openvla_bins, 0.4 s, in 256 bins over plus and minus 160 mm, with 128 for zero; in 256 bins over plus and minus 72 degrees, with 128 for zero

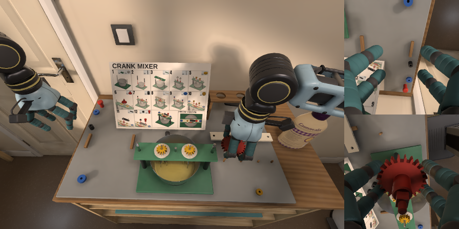R 168 83 443, 1 64 77, -19 75 -63, 46, tips 19 -31 131, 19 32 131, -19 32 131, -19 -31 131. L -328 21 475, 0 64 77, -100 6 -5, 46, tips 19 31 131, 19 -31 131, -19 -31 131, -19 31 131. Base. Head 0 50. Camera 1501, 0 -64 -77

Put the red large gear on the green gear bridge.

57 125 141 128 119 116 72 128 128 128 128 128 128 128 128 128 128 128 128 128 128 128 128 128 128 106 128 128 128 128 128 128 128 128 128 128 128 128 128 128 128 128 128
